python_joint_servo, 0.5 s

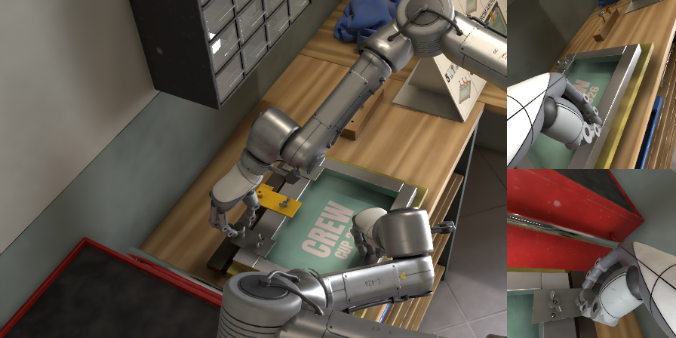R joints 93 43 -101 95 78 -30 31, 712 -17 904, 0 -1 -100, 63 78 0, 17, tips 16 34 134, 26 67 135, 7 68 134, -11 46 60. L joints 93 33 -107 135 28 -63 102, 435 -84 878, 1 -1 -100, -74 67 -1, 0, tips 18 -46 133, 24 -56 134, 6 -58 134, -11 -61 131. Torso joints 666. Base. Camera 222 631 1926, 38 -57 -73, -88 -45 -11
right.servo_j([1.630, 0.745, -1.769, 1.666, 1.370, -0.520, 0.537])
right.gripper.move(0.017)
right.move_thumb(0.016, 0.034, 0.134)
right.move_index(0.026, 0.067, 0.135)
right.move_middle(0.007, 0.068, 0.134)
right.move_ring(-0.011, 0.046, 0.060)
left.servo_j([1.619, 0.573, -1.867, 2.361, 0.487, -1.108, 1.783])
left.gripper.move(0.000)
left.move_thumb(0.018, -0.046, 0.133)
left.move_index(0.024, -0.056, 0.134)
left.move_middle(0.006, -0.058, 0.134)
left.move_ring(-0.011, -0.061, 0.131)
torso.move(0.666)
base.move(0.000, 0.000, 0.000)

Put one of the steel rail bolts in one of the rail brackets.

right.servo_j([1.570, 0.653, -1.695, 1.740, 0.894, -1.109, 1.652])
right.gripper.move(0.002)
right.move_thumb(0.015, 0.045, 0.130)
right.move_index(0.025, 0.065, 0.135)
right.move_middle(0.007, 0.064, 0.133)
left.servo_j([1.604, 0.567, -1.880, 2.350, 0.477, -1.108, 1.782])
left.gripper.move(0.001)
left.move_thumb(0.017, -0.042, 0.134)
left.move_index(0.024, -0.059, 0.135)
left.move_middle(0.006, -0.060, 0.135)
left.move_ring(-0.011, -0.062, 0.131)
torso.move(0.665)
